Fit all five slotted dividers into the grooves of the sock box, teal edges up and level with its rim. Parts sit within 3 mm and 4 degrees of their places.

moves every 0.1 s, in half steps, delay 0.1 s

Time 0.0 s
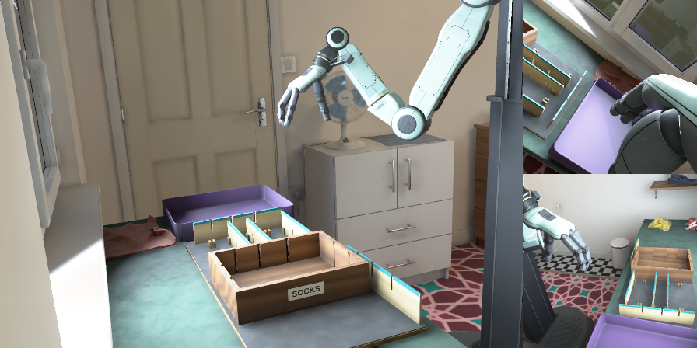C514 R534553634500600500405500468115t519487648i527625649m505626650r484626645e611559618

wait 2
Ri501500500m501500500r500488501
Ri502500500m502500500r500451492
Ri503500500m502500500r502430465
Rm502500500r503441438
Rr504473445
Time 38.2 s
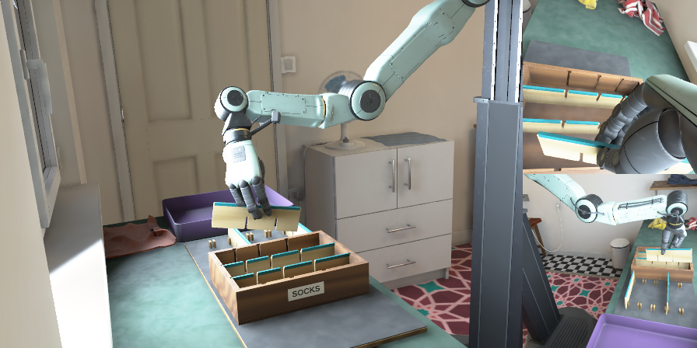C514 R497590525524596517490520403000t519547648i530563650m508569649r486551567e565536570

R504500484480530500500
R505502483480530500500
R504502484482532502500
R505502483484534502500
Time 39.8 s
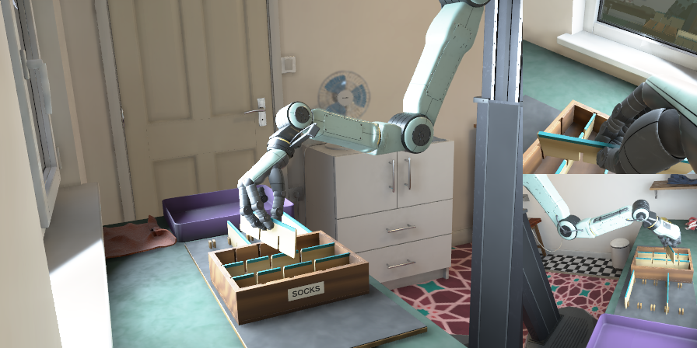C514 R501592504514592464407500463000t519547648i530563650m508569649r486551567e596559573

R504522479504530487500
R503524486503522491500
R501520493501510496500
R501512499
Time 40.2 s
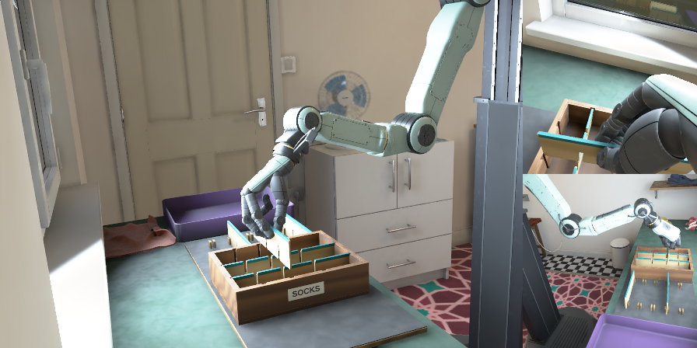C514 R502595500514592463402509484000t519547648i530563650m508569649r486551567e597559569

R500502500
R501500501500500500500
hold
R500500500
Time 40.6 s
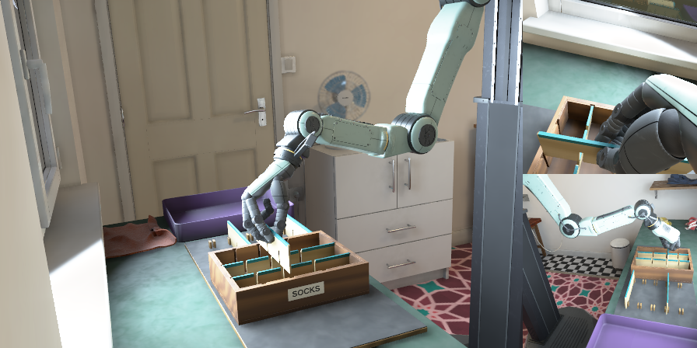C514 R502597500515592463402510485000t519547648i530563650m508569649r486551567e598559569

R501500499500500503500
R504498498500502503500
R506502497
R503506497
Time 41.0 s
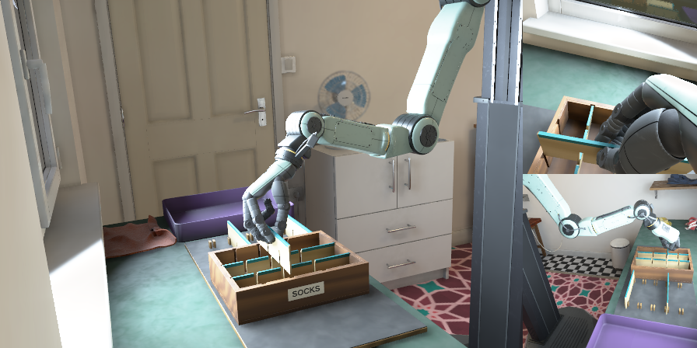C514 R502597500513592463401509486000t519547648i530563650m508569649r486551567e599559569

R501510499
R501510499
R501512496
R501514496
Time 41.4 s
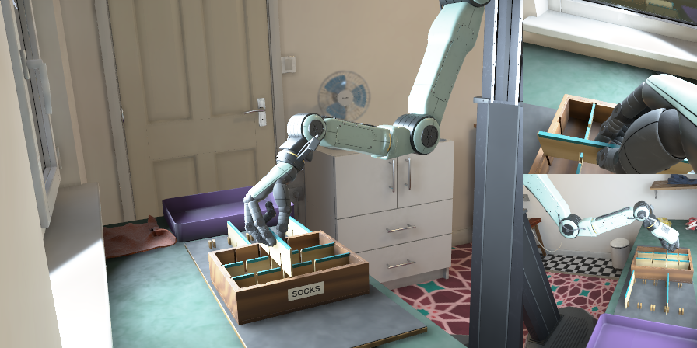C514 R503599499513592463401509486000t519547648i530563650m508569649r486551567e599560569

R501516499499500501500
R500516503497500500500
R500512503
hold
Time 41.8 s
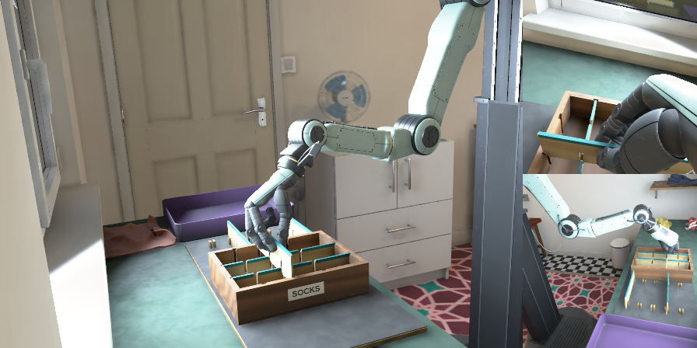C514 R503602499513592462401508486000t519547648i530563650m508569649r486551567e600560570

hold
hold
R500508500
R499520501499500499500
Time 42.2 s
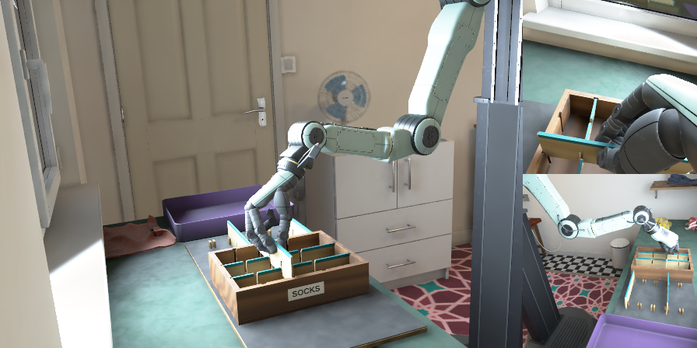C514 R503603499513591462401508486000t519547648i530563650m508569649r486551567e600560570

R499526501
R499528501t504511496i498490496
R501530501
R501528501
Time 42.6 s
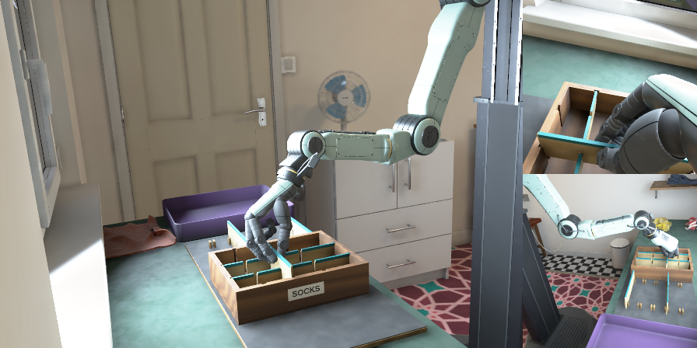C514 R503609499514591461401509486000t519547648i531563650m508569649r486551567e600560570

R500524500
R500520500
R500512500
R501506501t503509498i498493497m500497499
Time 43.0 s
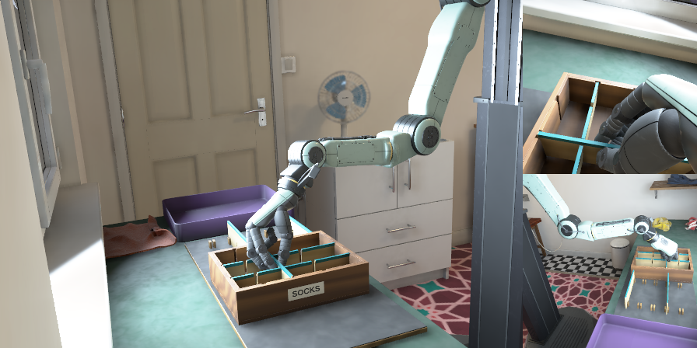C514 R503614499514591461401509486000t519547648i531563650m508568649r486551567e600560570

Rt501503499i499498499m500499500
R499500501t500499500i500501500m500501500
hold
R500498500t500499500i500501500m500501500
Rm500502500
Rt500497500i500503500m500504500
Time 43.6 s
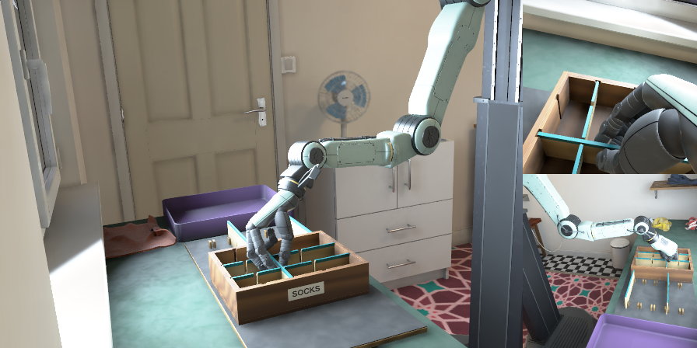C514 R503614499514591461401509486003t519545648i531565650m508570649r486551567e600560570

Rt500495500i500507500m499507500r500499503
Ri500508500m499507500r500498507
R499500501t501497500m499507501r500497508
R497494503t501498500m500505501r500498508
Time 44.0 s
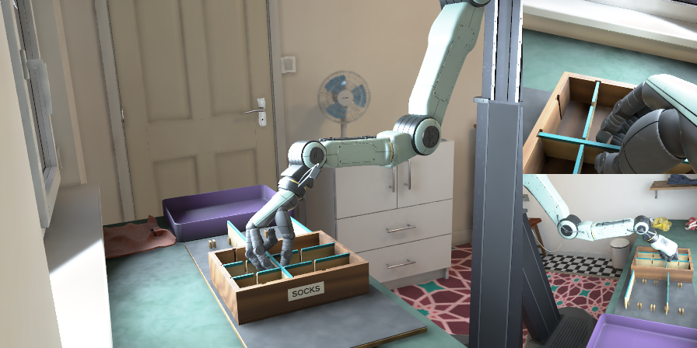C514 R503614499514591461401509486013t519541648i531571650m508575649r487550571e600560570

R497478503m500504501
R500460506501500501500r500500503
R505444515504498504500m500499500
R512444534511496505500m500496500r500500501
